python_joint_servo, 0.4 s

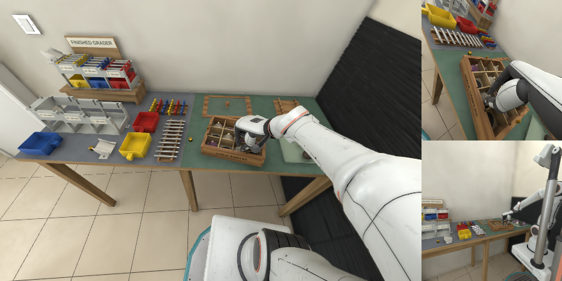R joints 3 -21 140 36 44 -86, 452 103 72, 6 5 -100, 76 64 8, 0, tips 22 52 176, 23 78 178, 9 64 89, -14 61 80, -31 59 72. Torso joints 373. Base. Camera 16 169 614, 63 10 -77, 16 -99 0
arm.servo_j([0.044, -0.363, 2.444, 0.631, 0.760, -1.509])
arm.gripper.move(0.000)
arm.move_thumb(0.022, 0.052, 0.176)
arm.move_index(0.023, 0.078, 0.178)
arm.move_middle(0.009, 0.064, 0.089)
arm.move_ring(-0.014, 0.061, 0.080)
arm.move_little(-0.031, 0.059, 0.072)
torso.move(0.373)
base.move(0.000, 0.000, 0.000)

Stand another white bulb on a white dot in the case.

arm.servo_j([0.043, -0.357, 2.462, 0.665, 0.737, -1.536])
arm.move_thumb(0.022, 0.051, 0.176)
arm.move_index(0.023, 0.080, 0.178)
arm.move_ring(-0.014, 0.061, 0.079)
arm.move_little(-0.030, 0.059, 0.073)
